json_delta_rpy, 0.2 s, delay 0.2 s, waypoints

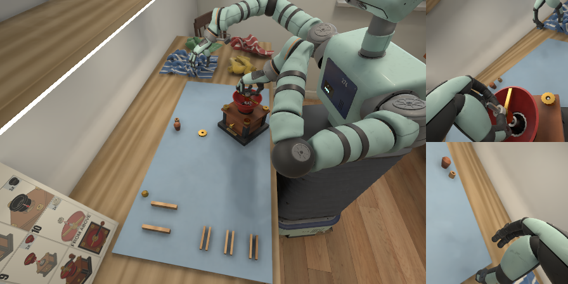R 569 -321 112, 0 0 -100, 97 25 0, 48, tips 13 9 105, 20 70 106, 5 70 105. L 426 -15 164, 4 -14 -99, -98 17 -7, 6, tips 14 -26 90, 15 -50 92, 5 -38 53. Camera 598 555 594, -6 -65 -76, -100 9 0

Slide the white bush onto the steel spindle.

{"right": {"position": {"x": 0.2, "y": 0.5, "z": -0.6}, "thumb": {"thumb_x": 0.1, "thumb_y": 0.1, "thumb_z": 0.0}, "middle": {"middle_x": 0.9, "middle_y": 0.3, "middle_z": 0.7}}, "left": {"position": {"x": -0.1, "y": -0.2, "z": -3.8}, "grip": 0.00, "thumb": {"thumb_x": 0.2, "thumb_y": -4.3, "thumb_z": -2.1}, "index": {"index_x": 0.1, "index_y": 5.0, "index_z": -2.9}, "middle": {"middle_x": 0.0, "middle_y": 0.0, "middle_z": -0.1}}}
